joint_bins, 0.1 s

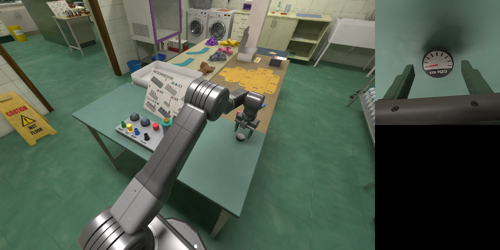R joints 91 67 41 0 71 5, -16 -706 58, 0 0 -100, -99 10 0, 70. Torso joints 472. Base. Head -52 45. Camera -121 -68 696, 43 -55 -71, -79 -62 0

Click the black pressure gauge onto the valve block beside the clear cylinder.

128 130 129 128 125 128 161 128 128 128 128 128 128
